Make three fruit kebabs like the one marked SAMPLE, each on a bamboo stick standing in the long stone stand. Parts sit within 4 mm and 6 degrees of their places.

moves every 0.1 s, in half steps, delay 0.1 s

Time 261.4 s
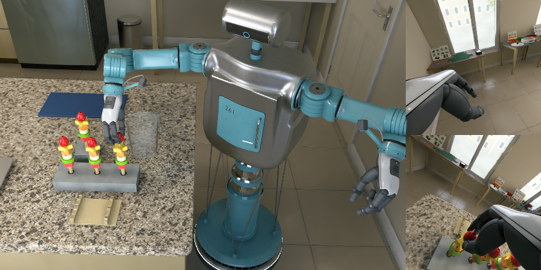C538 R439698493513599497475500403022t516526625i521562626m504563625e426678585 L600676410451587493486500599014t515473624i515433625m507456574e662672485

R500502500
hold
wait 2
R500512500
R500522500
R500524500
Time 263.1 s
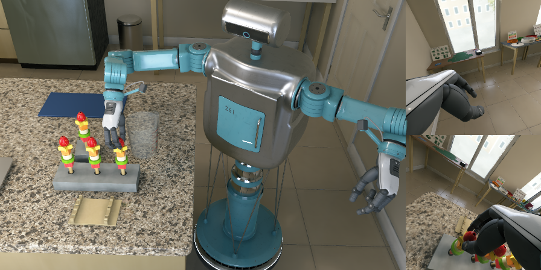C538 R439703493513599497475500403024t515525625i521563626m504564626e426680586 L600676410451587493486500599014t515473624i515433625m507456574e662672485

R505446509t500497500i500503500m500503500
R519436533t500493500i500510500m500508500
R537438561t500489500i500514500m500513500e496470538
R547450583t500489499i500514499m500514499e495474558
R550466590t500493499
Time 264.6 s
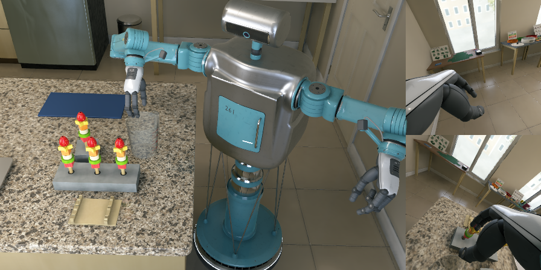C538 R453685517513599497475500403055t515511624i521582626m504582626e426672601 L600676410451587493486500599014t515473624i515433625m507456574e662672485

hold
hold
hold
hold
hold
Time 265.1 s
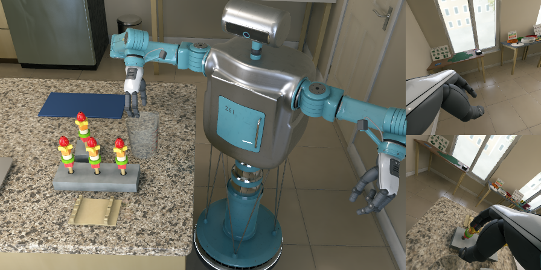C538 R453685517513599497475500403055t515511624i521582626m504582626e426672601 L600676410451587493486500599014t515473624i515433625m507456574e662672485

done
